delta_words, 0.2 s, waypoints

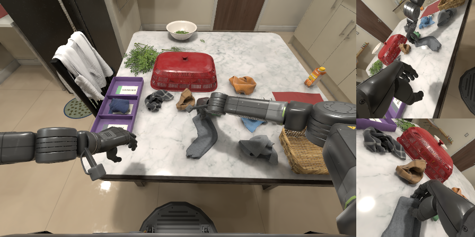R 113 615 479, 1 100 0, -18 0 98, 27, tips 14 26 124, 21 67 125, 4 68 125, -12 68 122, -28 70 109. L -178 497 225, 0 100 0, -64 0 -77, 40, tips 15 -19 124, 21 -74 125, 4 -74 125, -13 -75 121, -28 -77 110. Base. Head 0 52. Camera 643, 0 80 60, 100 0 0

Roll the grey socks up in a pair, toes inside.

R left 2 down 1 away 9 tipaway 0 open 6t500496500i500504500m500503500r500503500l500504500 L right 0 close 1t500500500i500500500m500500500r500500500l500500500 B500500500 E499499
